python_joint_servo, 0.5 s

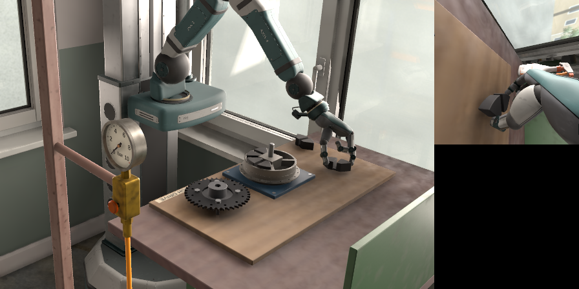R joints -10 29 113 -9 -47, 650 86 47, 38 -38 -84, 70 71 0, 37, tips 15 11 124, 15 81 126, 6 44 71. Torso joints 487. Base. Camera 1346 -1220 705, -61 69 -40, 74 68 4
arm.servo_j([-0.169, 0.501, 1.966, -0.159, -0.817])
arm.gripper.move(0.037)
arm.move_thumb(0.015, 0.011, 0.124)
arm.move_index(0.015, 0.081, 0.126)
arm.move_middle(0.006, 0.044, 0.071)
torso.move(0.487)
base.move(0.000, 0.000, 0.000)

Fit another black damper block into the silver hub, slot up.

arm.servo_j([-0.169, 0.446, 1.957, -0.094, -0.817])
arm.gripper.move(0.021)
arm.move_thumb(0.015, 0.017, 0.124)
arm.move_index(0.015, 0.074, 0.126)
arm.move_middle(0.006, 0.044, 0.066)
